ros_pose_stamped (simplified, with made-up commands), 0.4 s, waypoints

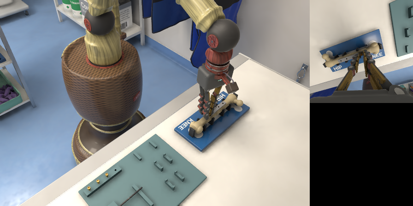R 617 -213 77, 0 0 -100, -57 -82 0, 14. Base. Camera 757 -825 730, -34 61 -72, 88 48 0
pose: {position: {x: 0.6167, y: -0.2126, z: 0.0772}, orientation: {x: -0.954, y: 0.301, z: 0.000, w: 0.001}}
gripper: {position: 0.0136}
base: {forward: 0.0000, left: 0.0000, turn_left: 0.000}

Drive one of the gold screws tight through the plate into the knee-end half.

pose: {position: {x: 0.6164, y: -0.2128, z: 0.0782}, orientation: {x: -0.953, y: 0.302, z: 0.000, w: 0.000}}
gripper: {position: 0.0000}
base: {forward: -0.0002, left: 0.0000, turn_left: 0.000}
